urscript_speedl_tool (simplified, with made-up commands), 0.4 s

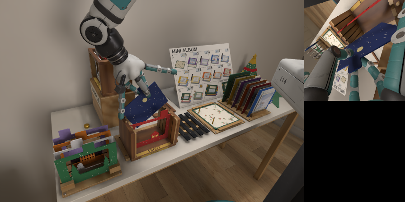R -9 287 530, 50 83 23, -46 3 89, 18, tips 0 -16 146, 113 -37 129, 10 14 147, -10 14 146, -113 -37 129. Camera 486, 3 52 85, 100 -5 0

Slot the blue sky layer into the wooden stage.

speedl(in_tool([0.001, 0.001, -0.028, 0.00, -0.01, 0.00]), a=5)
rq_move(233)
set_thumb([0.000, 0.006, -0.001])
set_index([0.000, 0.000, 0.000])
set_middle([-0.005, -0.006, -0.003])
set_ring([0.005, -0.008, -0.002])
set_little([0.000, 0.000, 0.000])
